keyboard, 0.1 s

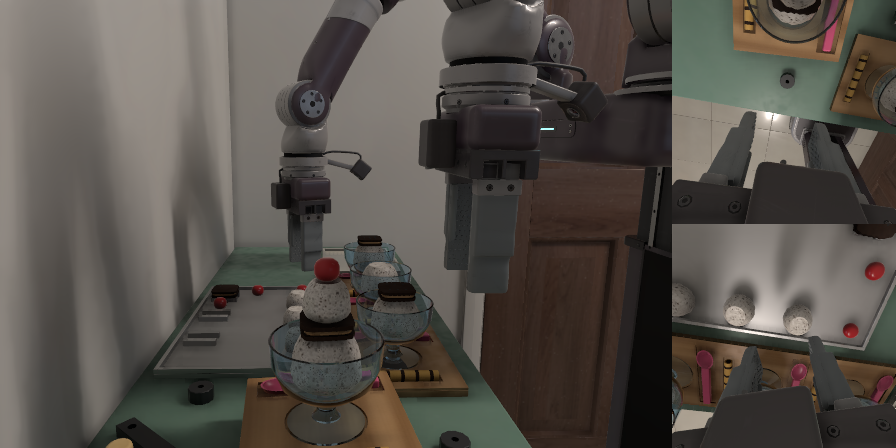R -46 178 699, 1 100 0, -39 0 92, 47. L 112 100 373, -1 100 0, -5 0 100, 53. Base. Camera 272, 0 18 98, 100 -1 0

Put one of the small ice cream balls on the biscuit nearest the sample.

R> a2 f9 w3 x1
